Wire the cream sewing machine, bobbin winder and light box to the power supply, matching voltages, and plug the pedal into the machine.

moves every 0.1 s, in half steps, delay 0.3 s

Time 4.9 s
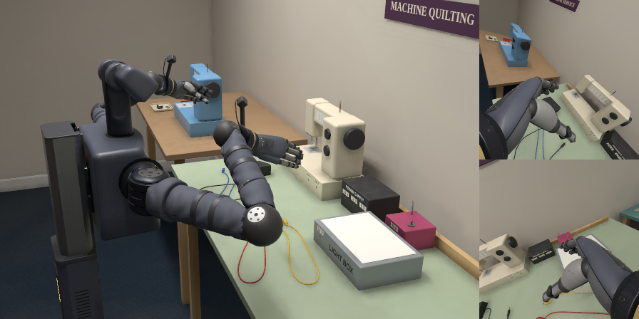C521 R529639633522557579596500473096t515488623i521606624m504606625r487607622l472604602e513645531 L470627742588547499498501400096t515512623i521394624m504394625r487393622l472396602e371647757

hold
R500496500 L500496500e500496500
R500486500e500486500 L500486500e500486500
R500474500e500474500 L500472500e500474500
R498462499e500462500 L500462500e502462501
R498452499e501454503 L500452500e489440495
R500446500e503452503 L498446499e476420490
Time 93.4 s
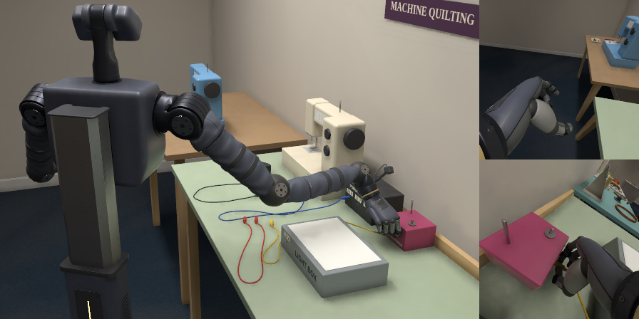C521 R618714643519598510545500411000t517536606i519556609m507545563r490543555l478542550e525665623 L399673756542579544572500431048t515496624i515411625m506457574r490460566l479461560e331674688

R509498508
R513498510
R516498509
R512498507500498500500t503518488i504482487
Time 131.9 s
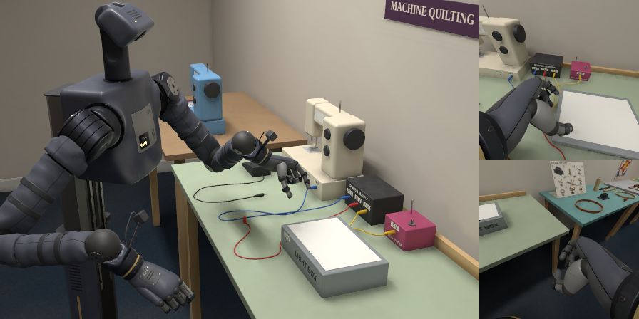C521 R467686521529585544584500445011t517528606i517566608m506543574r490540566l479539559e358661538 L545673641544579457429500429048t515496624i515411625m506457574r490460566l479461560e479674710

R506508516503496499500 L502500510500508500500
R516518535503492499500 L506502522500516500500
R524528560505486498500 L510504539499528502500
R533536581508482497500 L510504552500538500500
R537540596507480499500 L508502558500542500500
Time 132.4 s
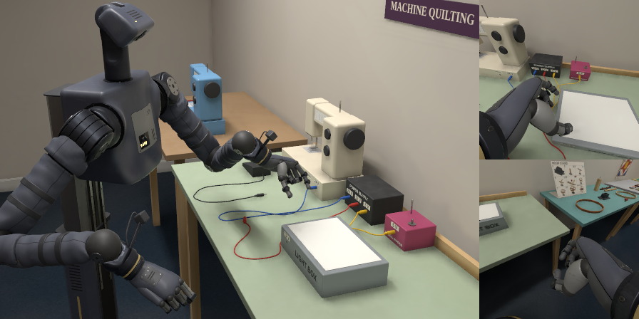C521 R468687522529584545584500446011t517528606i517566608m506543574r490540566l479539559e358662538 L545673642543579456428500431048t515496624i515411625m506457574r490460566l479461560e478674711

R538538605505480498500 L507500555500540500500
R536532609505482498500 L506498542498530499500e479442580
R535528611505482498500 L503498528498520499500
R535524613503484499500 L501498513
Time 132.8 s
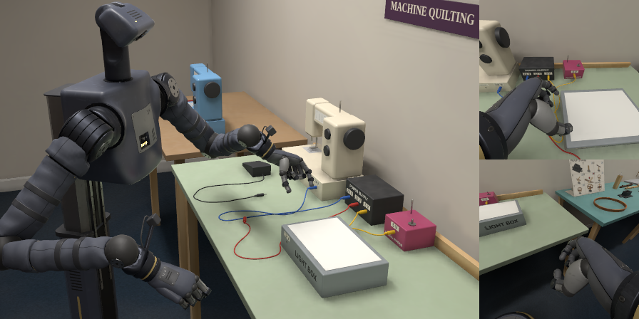C521 R475695542523582553591501459011t517528606i517566608m506543574r490540566l479539559e364668539 L546674653528579446411500455048t515496624i515411625m506457574r490460566l479461560e471663736

R532520614502486501500e544544549
R529516615502486501500e544544560 L500500500500500500500
R529514617500488500500e543540562
R528512618498490499500e542538566
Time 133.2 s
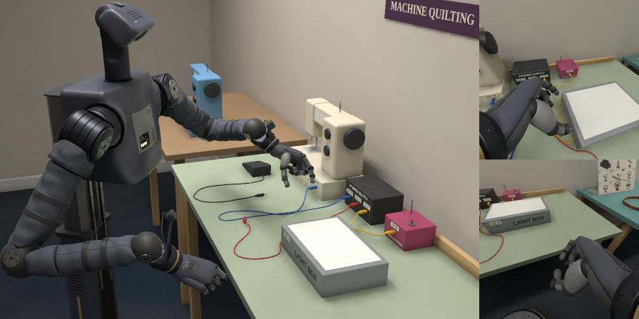C521 R483701567516580558596501471011t517528606i517566608m506543574r490540566l479539559e374677547 L547673658521579442406500466048t515496624i515411625m506457574r490460566l479461560e470657743

R525510619498490499500e542534570
R525506619498490499500e543526562
R525504619498492499500e551518528
R523504619497492501500e564512499
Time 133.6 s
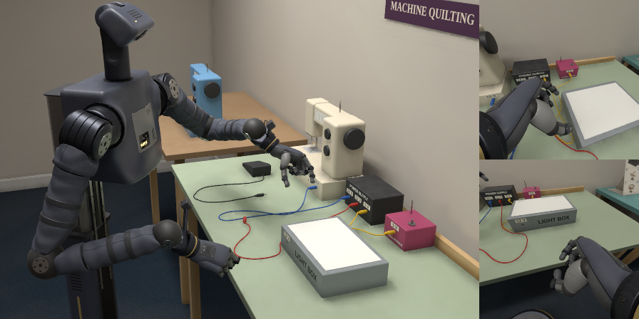C521 R489705593511580559598501480011t517528606i517566608m506543574r490540566l479539559e383685562 L547674658521579442406500466048t515496624i515411625m506457574r490460566l479461560e470657743

R522504618496492500500e575512493
R522502618496494500500e585510499
R520502622496494500500e594506505
R518504621494494499500e585502534 L500500500
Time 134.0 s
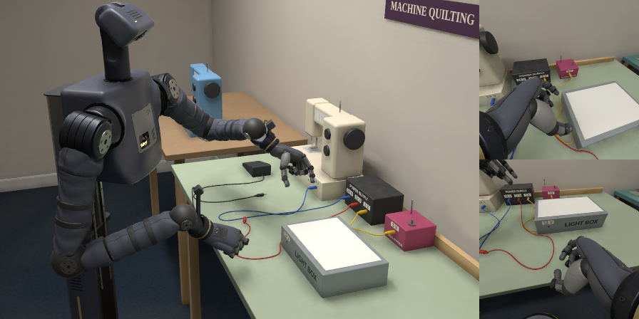C521 R494706616507581558599501486011t517528606i517566608m506543574r490540566l479539559e393688565 L547673658521579442406500466048t515496624i515411625m506457574r490460566l479461560e470657743

R516506620494494499500e563502570
R516506616494494499500e551500585
R515508608492494499500e561492565
R513512592492496499500e571486537
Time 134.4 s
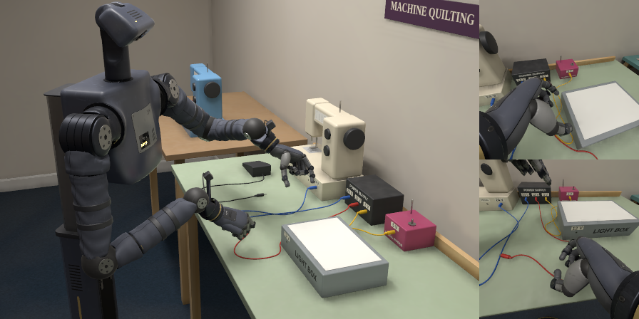C521 R499707642505584554600501490011t517528606i517566608m506543574r490540566l479539559e412690568 L547673658521579442406500466048t515496624i515411625m506457574r490460566l479461560e470657743

R511516572494496499500e569482521
R507518551496496500500e556484511
R503518534497498501500e541486506
R501510518e523492503
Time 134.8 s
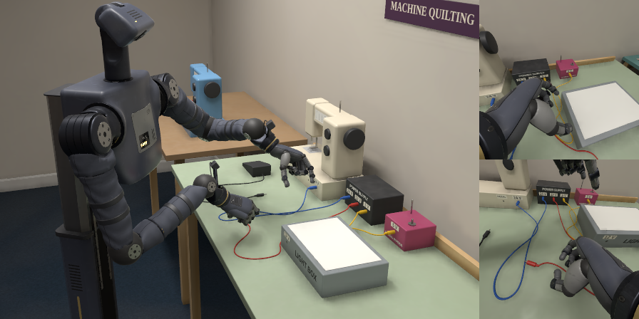C521 R502709665503587549600500494011t517528606i517566608m506543574r490540566l479539559e425688582 L547674658521579442406500466048t515496624i515411625m506457574r490460566l479461560e470657743

R500502504
R499500497500498500500
R499500497
hold
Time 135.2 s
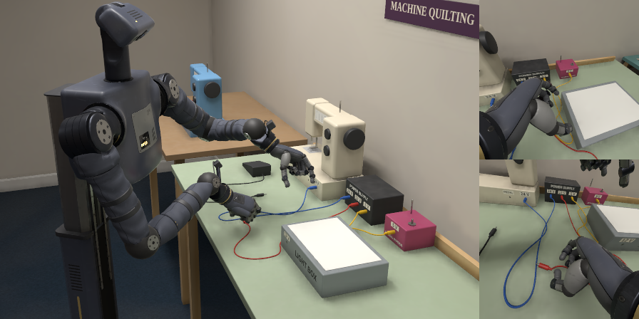C521 R503712673502588547600500496011t517528606i517566608m506543574r490540566l479539559e435685584 L547674658521579442406500466048t515496624i515411625m506457574r490460566l479461560e470657743

hold
R500500500
L501500498
L503502497
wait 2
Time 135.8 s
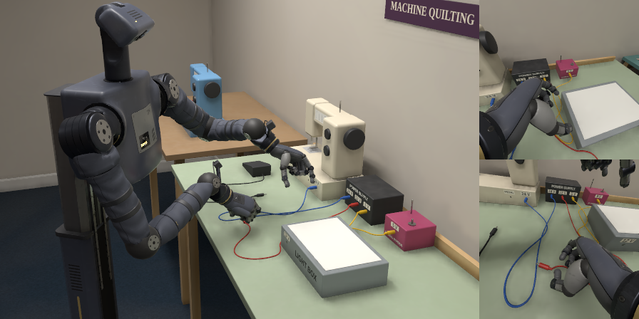C521 R503712673502588547600500496011t517528606i517566608m506543574r490540566l479539559e435685583 L547674658521579442406500466048t515496624i515411625m506457574r490460566l479461560e470657743

L500500500
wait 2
Re517494490
Re538486477
Re549480471
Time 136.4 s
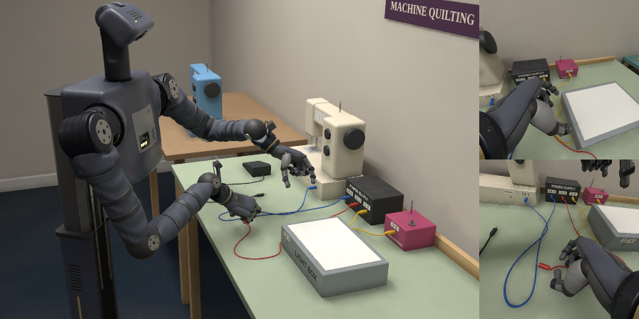C521 R503712673502588547600500496011t517528606i517566608m506543574r490540566l479539559e435685583 L547674658521579442406500466048t515496624i515411625m506457574r490460566l479461560e470658742

Re552476474
R499502506e548476484
R500508520e539478501 L500500500
R500514530e532480516
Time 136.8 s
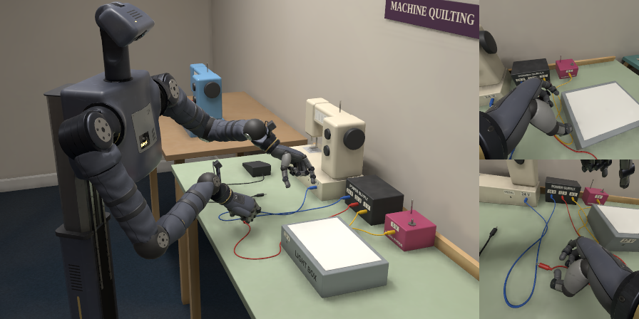C521 R503712673502588547600500496011t517528606i517566608m506543574r490540566l479539559e441683579 L548674658521579442406500466048t515496624i515411625m506457574r490460566l479461560e470658742

R502520536e523484527
R501522533500502500500e511494531
R500524520
R499524508
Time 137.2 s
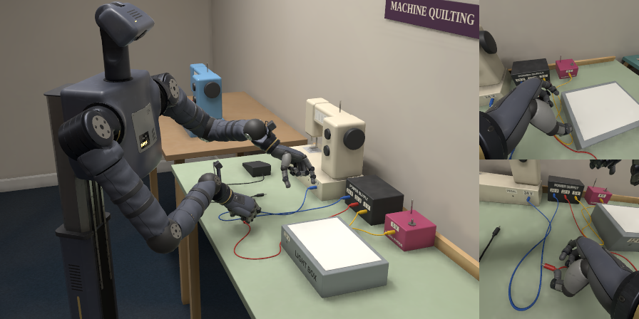C521 R503716679502588547600500496011t517528606i517566608m506543574r490540566l479539559e451677580 L548674658521579442406500466048t515496624i515411625m506457574r490460566l479461560e470657742

R499520502
R500516500
R500514500e507496499
R500510500e510492498
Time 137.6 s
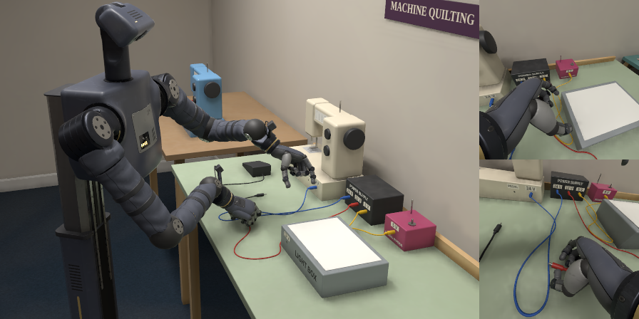C521 R503720682502588547600500496011t517528606i517566608m506543574r490540566l479539559e451677583 L548674658521579442406500466048t515496624i515411625m506457574r490460566l479461560e470658742

hold
hold
hold
Rt500505500i501495500
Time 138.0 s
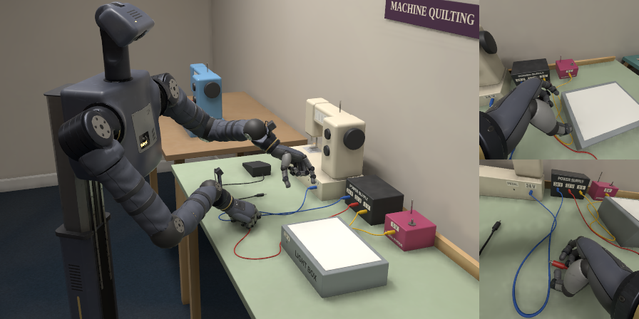C521 R504722682502588547600500496011t517528606i517566608m506543574r490540566l479539559e452677583 L548674658521579442406500466048t515496624i515411625m506457574r490460566l479461560e470658742

hold
hold
Ri500495500
Ri500495500
Rt499501500
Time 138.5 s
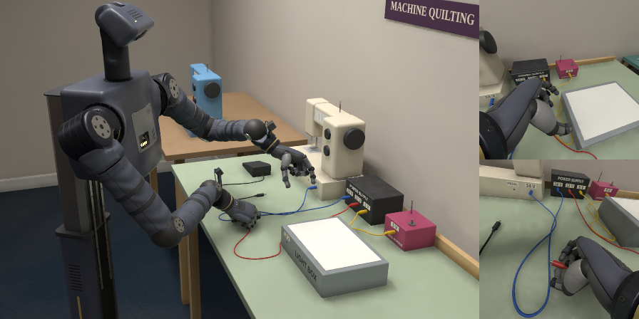C521 R504722682502588547600500496006t518532606i518562608m506543574r490540566l479539559e452677583 L548674658521579442406500466048t515496624i515411625m506457574r490460566l479461560e470657742

Rt500499500i500499500
R498504499t500506498i501494497m500500499r500500499l500500499
Rt501513494i502487493m500500497r500500497l500500497
Rt502519490i504483489
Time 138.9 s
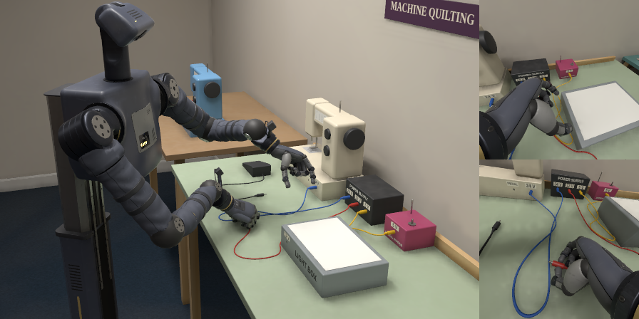C521 R504722682502588547600500496002t518533606i518558608m506543574r490540566l479539559e452677583 L548674658521579442406500466048t515496624i515411625m506457574r490460566l479461560e470657742

Ri501483489m500500497r500500497
Rt503519489i498484490m500500497r500500497l501501498
Ri502483489m500500497l501501498
Rm500500497r500500497l501501498
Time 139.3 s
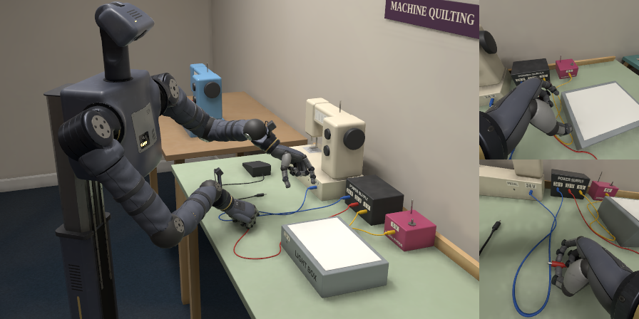C521 R503722682502588547600500496000t517535606i522556607m506543571r490540563l479539557e452677583 L547674658521579442406500466048t515496624i515411625m506457574r490460566l479461560e470657742

Rm500500497l500500498
Rm500500497r500501497l500500498
hold
Rm500501497r500501498l500501498
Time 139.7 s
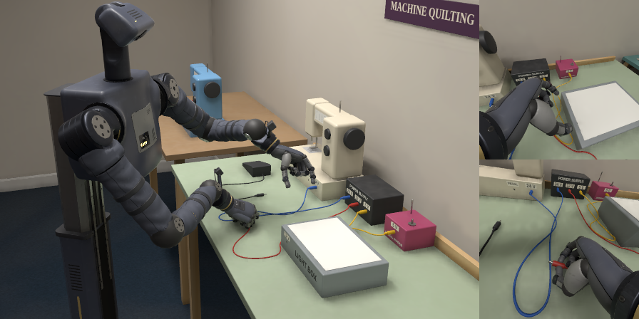C521 R504722682502588547600500496000t517536606i519556607m506543568r490540560l479540555e452677583 L548674658521579442406500466048t515496624i515411625m506457574r490460566l479461560e470657742

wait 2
R499488497m500501499r500501499l500501499 L514506493504502506500
R500470496 L533512484509504515500
R504456491504508502500t503517490i504484490 L560518471512504523500
R506452476505518504500t502512493i502488493m500500499r499501499e505498487 L582522461516506529500
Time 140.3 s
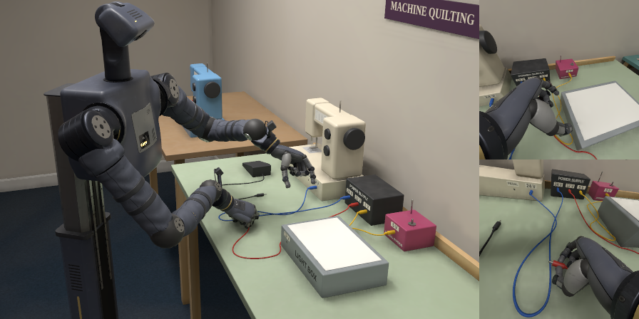C521 R504722682502588547600500496000t517536606i519556607m506544563r490541557l478541552e452677583 L548674658521579442406500466048t515496624i515411625m506457574r490460566l479461560e470657742

R511448448507532509500t502508496i502491496l500500499e516492472 L596526454519506532500
R518448423507546514500t501509495i501490495e524484458 L598530453518506534500
R523456401506556516500t502512494i500489494e533474447 L581536458519506532500
R526468387506560516500t503514492i502487492m500500501e524480445 L559542469518506529500
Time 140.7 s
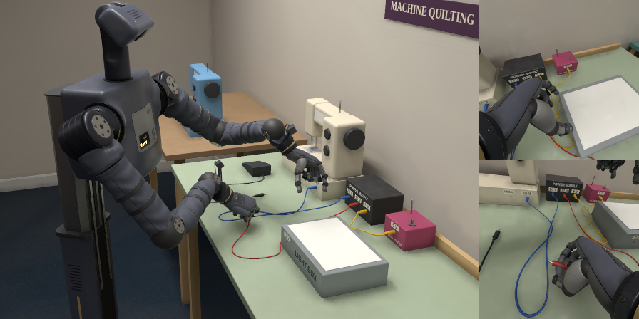C521 R504713678505587549599502486000t517535606i521556608m506545562r490542556l478542551e453676579 L561679651503587450406485470048t515496624i515411625m506457574r490460566l479461560e490658724

R529480380508562517500t503516491i503486491l501500501e497498451 L536546481514504523500
R531490381508564517500t503517490i503484489e479510458 L521544492508502517500
R530502384510562517500t503519488i504483488e473514467 L507540499505502509500
R530514393511560515500t503519489e473514471 L502536501
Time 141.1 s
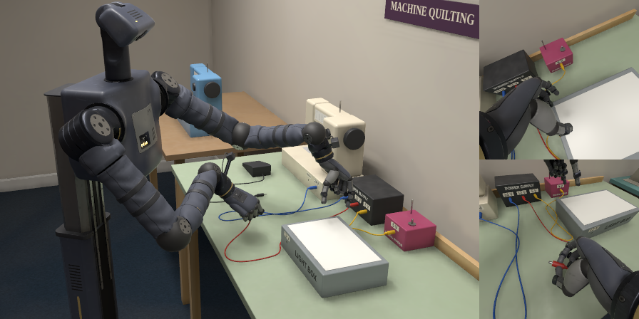C521 R509705659514586550587513453000t517535606i520556608m506545562r490543556l478542550e458672571 L576686644481590461409469471048t515496624i515411625m506457574r490460566l479461560e502653708

R526526413511554511500t502517490i503484490e477514484 L500536500
R523532436508544508500t502515492i503486491 L498534499
R517534460506532507500t502513493i503487492 L496532498
R511530479505522504500t501509496i501491495m500500499r500501499l500500499 L497528501
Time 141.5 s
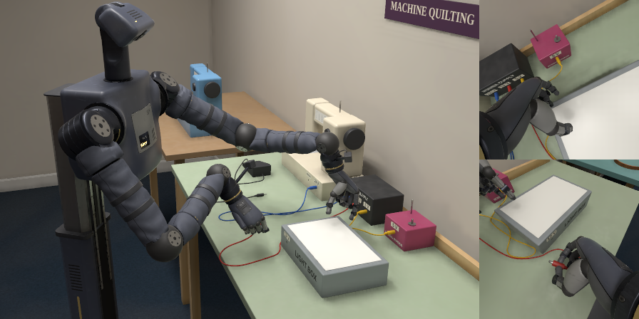C521 R516704634527584547555527421000t517535606i519556608m506545563r490543556l478542551e452675563 L578695643473590466412463471048t515496624i515411625m506457574r490460566l479461560e504652701

R506516492502512501500 L499516502
R501504498
Rl500500501
hold
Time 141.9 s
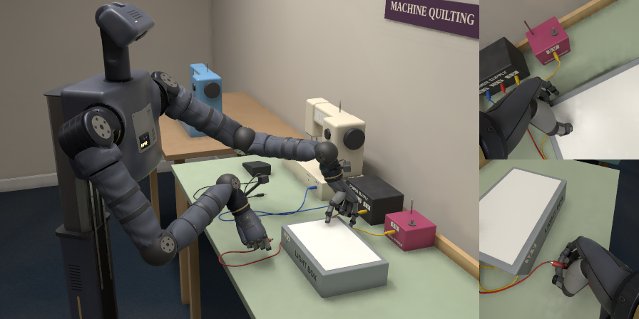C521 R520711624534583544531534411000t517535606i519556608m506545562r490543556l478542551e449677563 L578702643473590466412463471048t515496624i515411625m506457574r490460566l479461560e503654700

R502500501 L498500499
R511502505498500504500 L494500499
R522506509499502506500 L490500498
R530508511499502508500
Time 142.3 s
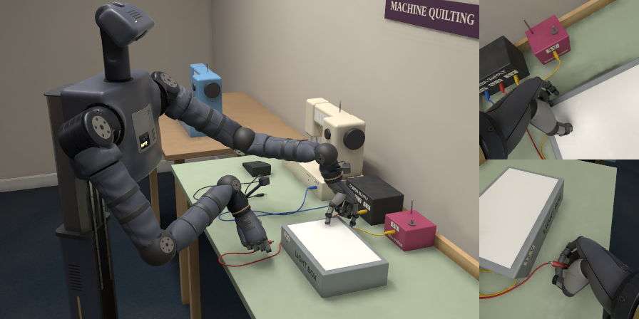C521 R520712624535583543530534411001t517535606i519556608m506545562r490544555l478542551e448678563 L578703643473590466412463471048t515496624i515411625m506457574r490460566l479461560e503654700

R532506511497502507500
R527504509
R519504506499502502500
R514500504499500502500 L498498499
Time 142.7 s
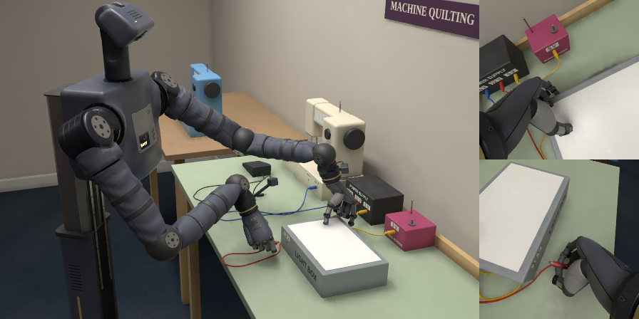C521 R525713626532585542527534410001t517535606i519556608m506545562r490544555l477542551e452676567 L576703642474590466412463471048t515496624i515411625m506457574r490460566l479461560e502655701

R510500502e512490503
R508500501500500500500e514490497
R507500503e515488496
R507500503e515488496
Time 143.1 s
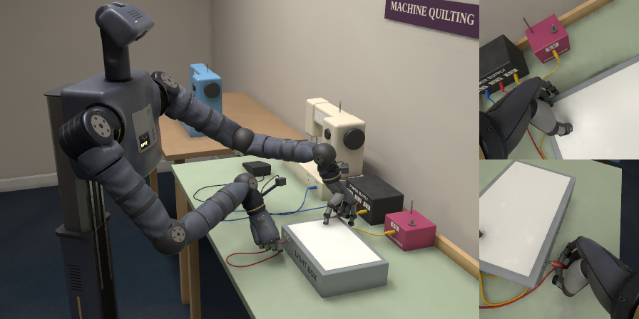C521 R529714627530586541526534410001t517535606i519556608m506545562r490544555l477542551e455674571 L576702642473590466412463471048t515496624i515411625m506457574r490460566l479461560e502655701

R507498503t502510495m500500501e512488497
R507498503t503512494i502489494r500500501e509492499
Rt504514493i503487492
Rt503516491i503485490
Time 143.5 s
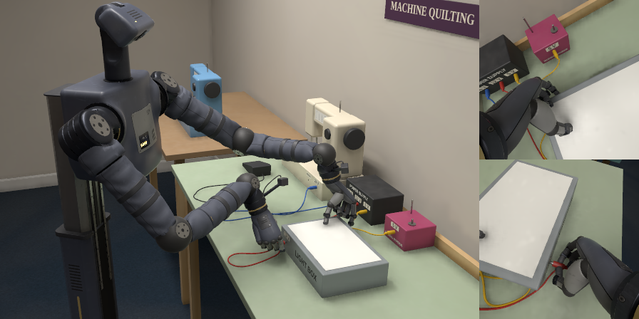C521 R531714628530586541526534410001t516535606i519556608m506545562r490544555l477542551e458672570 L576702642473590466412463471048t515496624i515411625m506457574r490460566l479461560e502655701

Rt504517490i504484489
Rt504519489i504482488
hold
hold
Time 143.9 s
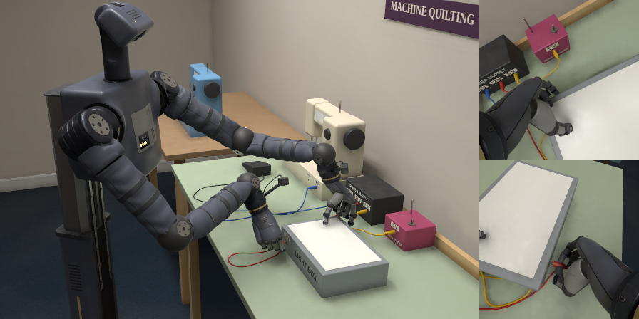C521 R531714628530586541526534410000t516535606i519556608m506545563r490544556l478542551e459671570 L576702642473590466412463471048t515496624i515411625m506457574r490460566l479461560e502655701

L503502499
hold
hold
hold
R509498504500502500500t505523485i505479484 L496502500
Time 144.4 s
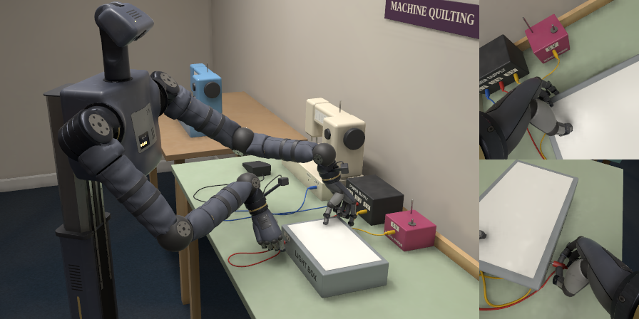C521 R531714628530586541526534410000t516535606i519556608m506545563r490544556l478542551e459671570 L576703642473590466412463471048t515496624i515411625m506457574r490460566l479461560e502655700

R512498507500504500500t505523484e515488506 L488504497
R516498509500506500500t506524484i506478483e520484504 L484506496
R518496510501506498500e521484507 L486508496i500502500
R519494510501504498500e518484510 L491508496i500505500
R523494512501504498500e519482512 Li500508501
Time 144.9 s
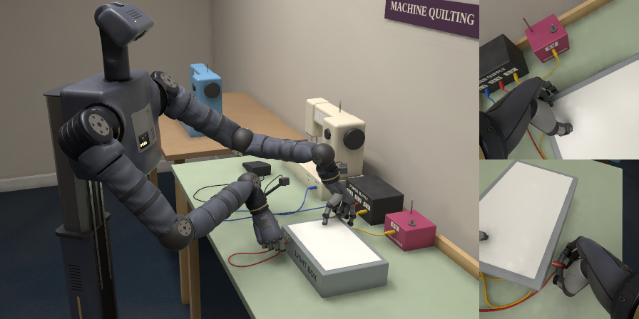C521 R531714628530586540524534409000t516536606i519556608m506545563r490544556l478542551e460670570 L575703642474590466412463471049t515496624i515408625m506457574r490460566l479461560e502656701

R525494513501504498500e521482513 Li500511501
R523494512500504500500e521482513 L496508498500500504500i500514501
Re515486511 Li499515501
Li499518501
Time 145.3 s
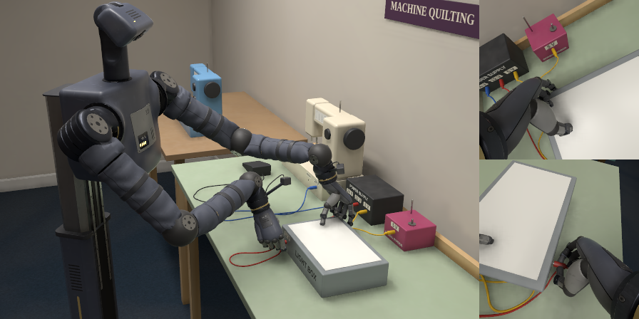C521 R533714629533586539520534408000t515536606i519556608m506545563r490544556l478542551e463668571 L574703641475591466411464471052t515496624i515402624m506457574r490460566l479461560e501656702

Li499520502
R516494504501500498500 Li499522502
R514494504 Li498524502
Li498526501
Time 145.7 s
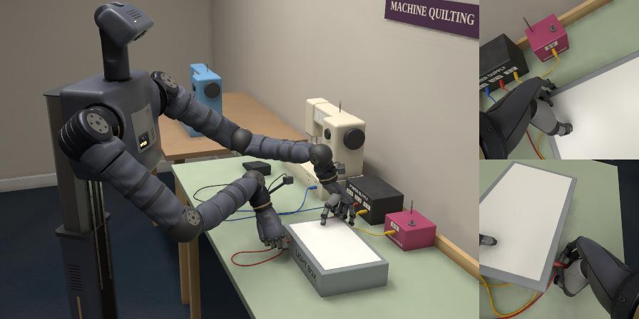C521 R534714630533586538518534408000t514536605i519556608m506545563r490544556l478542551e465666572 L574703641475591466411464471053t515496624i516400623m506457574r490460566l479461560e501656702

Li499528501
R508496501501496498500 L494508499i499529501
R502496501501490498500e507492483 L498506504i500531501
R498498499501488498500 L500504504i500530500
R494498498500490500500 L501502503i501528499
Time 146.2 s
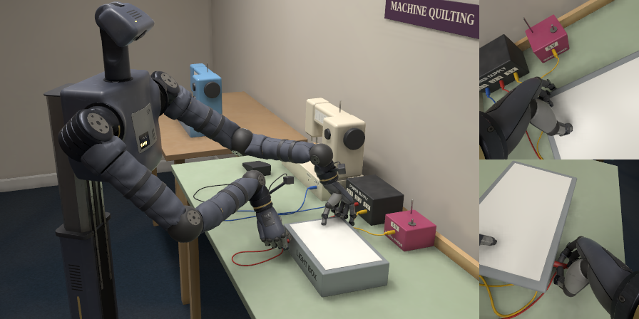C521 R534714630533586538518534408000t514536606i519556608m506545563r490544556l478542551e465666572 L575703642475591466411465471052t515496624i515401623m506457574r490460566l479461560e501656702

R496498500500494500500 L501500503
L501498503t499500500i501521498
R499498502 L500496500i501517498
Li501515498
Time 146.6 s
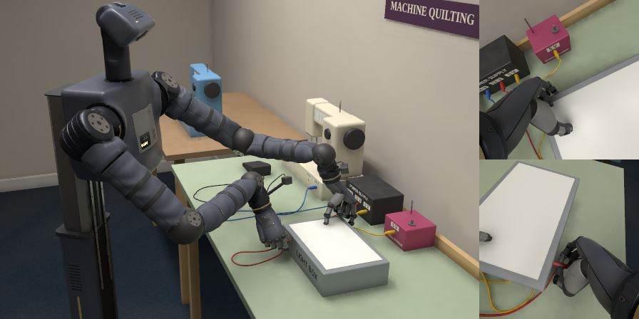C521 R533714629530586540525534409000t516536606i519556608m506545563r490544556l478542551e465665568 L577703643474590466412464471046t515497624i515415625m506457574r490460566l479461560e502655701

Rt504524484 Li501512498
Lt500499499i501510498
Lt500498499i501509499
R505498504e508492501 Li501507499
